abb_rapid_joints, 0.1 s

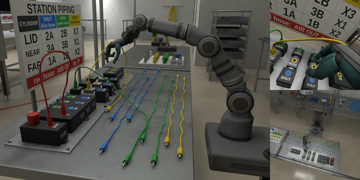R joints 8 26 -1 55 18 59 9, 628 -16 145, 12 36 -92, 97 -25 3, 11, tips 13 23 104, 13 57 106, 5 36 62. Torso joints 350. Base. Camera 302 1010 357, 19 -93 -31, -98 -20 0
MoveAbsJ [8.2,25.9,-1.3,54.5,17.6,58.7,8.8], vmax, fine, tool0;
g_MoveTo 11.3;
Set_thumb [13.0,22.6,104.4];
Set_index [13.1,56.6,105.5];
Set_middle [5.4,36.3,61.7];
Set_torso [349.8];
Set_base [0.0,0.0,0.0];

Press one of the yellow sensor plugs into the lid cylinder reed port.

MoveAbsJ [11.9,22.5,-2.9,58.4,14.3,60.7,-0.8], vmax, fine, tool0;
g_MoveTo 11.4;
Set_thumb [12.9,22.8,104.4];
Set_middle [5.1,36.3,62.1];
Set_base [0.0,-0.2,0.0];
